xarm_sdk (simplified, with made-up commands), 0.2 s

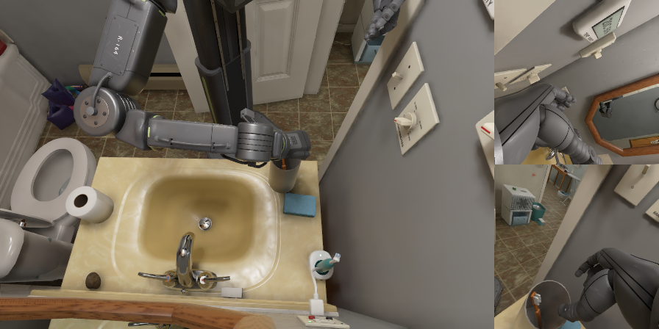R 409 -188 1041, -15 13 -98, 45 89 5, 31, tips 13 9 104, 13 70 105, 5 36 62, -8 34 55, -18 33 50. L 403 -73 1366, -16 -98 10, -91 18 37, 81, tips 13 10 103, 18 -89 104, 3 -89 105, -11 -90 102, -24 -88 86. Camera 587 -459 1641, -34 24 -91, 67 74 -5
right.set_servo_cartesian([409.3, -188.2, 1040.6, 177.0, -10.9, 153.9])
right.set_gripper_position(330)
right.move_thumb(12.6, 9.2, 104.4)
right.move_index(12.7, 69.8, 104.9)
right.move_middle(5.3, 36.4, 62.4)
right.move_ring(-8.2, 33.6, 55.2)
right.move_little(-17.6, 32.7, 50.1)
left.set_servo_cartesian([403.4, -73.4, 1366.2, 75.5, -67.5, 4.5])
left.set_gripper_position(850)
left.move_thumb(12.6, 10.3, 103.3)
left.move_index(17.8, -89.0, 104.3)
left.move_middle(3.3, -89.5, 105.3)
left.move_ring(-10.6, -90.1, 102.1)
left.move_little(-23.6, -87.9, 85.8)

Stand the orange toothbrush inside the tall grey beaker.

right.set_servo_cartesian([417.7, -192.3, 1055.8, 176.9, -11.0, 154.0])
right.set_gripper_position(339)
right.move_thumb(12.7, 8.5, 104.4)
right.move_index(12.7, 70.2, 104.8)
right.move_middle(5.3, 36.5, 62.0)
right.move_ring(-8.2, 33.6, 54.6)
right.move_little(-17.7, 32.7, 49.9)
left.set_servo_cartesian([403.4, -73.3, 1366.2, 75.4, -67.6, 4.6])
